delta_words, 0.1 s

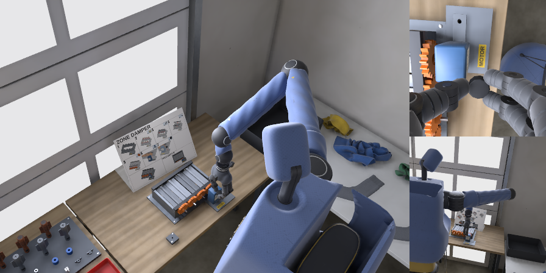R 158 1599 1170, 0 100 -1, 71 0 -71, 16, tips 0 -21 176, 15 16 178, -15 17 179. Base. Camera 1736, 4 72 69, 100 -5 0

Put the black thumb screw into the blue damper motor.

R right 37 down 2 away 39 tipaway 0 close 15t500511496i500491497m500489496 B500500500
